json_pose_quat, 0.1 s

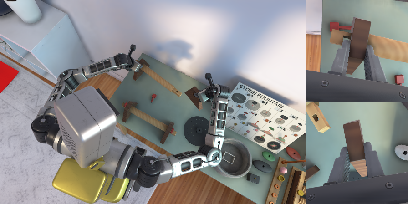R 533 -334 172, 23 35 -91, 80 -60 -3, 24. L 594 55 138, 50 -21 -84, -31 -95 5, 24. Base. Camera 47 -218 1141, 33 10 -94, 36 -93 3
{"right": {"position": [0.533, -0.334, 0.172], "rotation": [0.109, -0.875, -0.434, -0.187], "gripper": 0.024}, "left": {"position": [0.594, 0.055, 0.138], "rotation": [0.069, 0.948, -0.144, 0.276], "gripper": 0.024}, "base": [0.000, 0.000, 0.000]}

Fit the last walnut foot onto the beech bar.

{"right": {"position": [0.527, -0.321, 0.179], "rotation": [0.075, -0.922, -0.330, -0.189], "gripper": 0.013}, "left": {"position": [0.593, 0.055, 0.140], "rotation": [0.074, 0.947, -0.142, 0.277], "gripper": 0.000}}
